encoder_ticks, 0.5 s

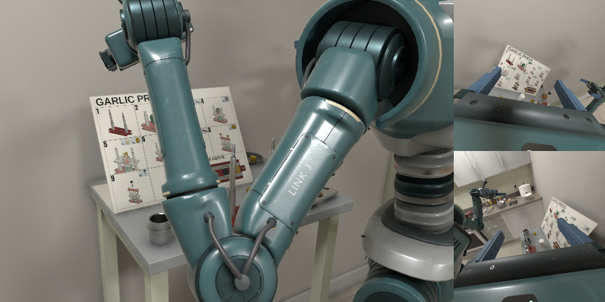R joints 11 32 37 134 -71 89 -19, 343 -235 407, 44 88 -17, 89 -45 -4, 110. L joints 4 43 40 137 -88 75 15, 389 288 415, 76 -61 -23, -49 -77 41, 110. Torso joints 497. Base. Camera -136 752 473, 57 -76 -32, -79 -61 3
2178,2413,2463,3568,1240,3055,1831,110,2094,2536,2505,3602,1045,2905,2222,110,497,0,0,2048

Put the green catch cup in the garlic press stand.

2178,2413,2463,3568,1240,3055,1831,110,2118,2625,2354,3580,970,2897,2199,72,497,0,0,2048
